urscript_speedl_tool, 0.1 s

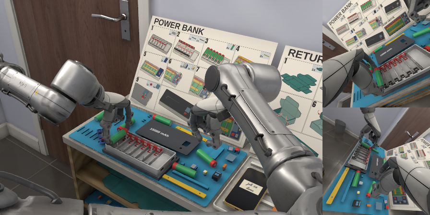R 106 521 667, 0 100 0, -63 0 77, 5, tips 17 36 122, 19 66 124, 7 47 80, -11 44 72. L -117 551 748, 1 100 1, -54 1 -84, 41, tips 12 -11 134, 17 -87 135, 7 -48 68, -11 -46 60. Base. Camera 604, 0 53 85, 100 0 0

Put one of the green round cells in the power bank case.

speedl(in_tool([0.000, 0.000, 0.000, 0.00, 0.00, 0.00]), a=5) # right
rq_move(244) # right
set_thumb([0.000, 0.000, 0.000]) # right
set_index([0.000, 0.000, 0.000]) # right
set_middle([0.000, 0.000, 0.000]) # right
set_ring([0.000, 0.000, 0.000]) # right
speedl(in_tool([-0.002, -0.003, 0.013, 0.00, 0.00, 0.00]), a=5) # left
rq_move(192) # left
set_thumb([0.000, 0.000, 0.000]) # left
set_index([0.000, 0.000, 0.000]) # left
set_middle([0.000, 0.000, 0.000]) # left
set_ring([0.000, 0.000, 0.000]) # left
set_base([0.000, 0.000, 0.00])
